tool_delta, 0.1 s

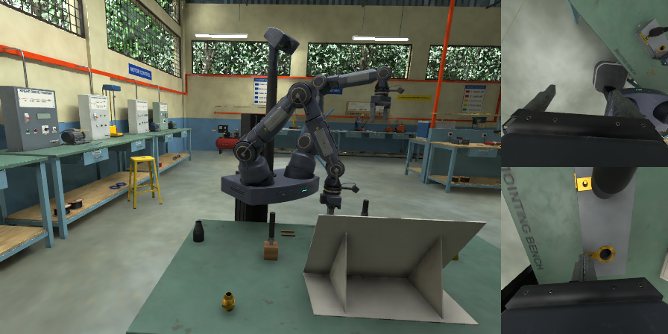R 337 423 1037, 0 100 1, -6 0 -100, 1. L 645 15 1373, 0 100 0, -80 0 -59, 110. Base. Camera 515, 1 19 98, 100 -3 0

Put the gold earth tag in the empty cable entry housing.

R500500502500500500514 L500500500 B500500500
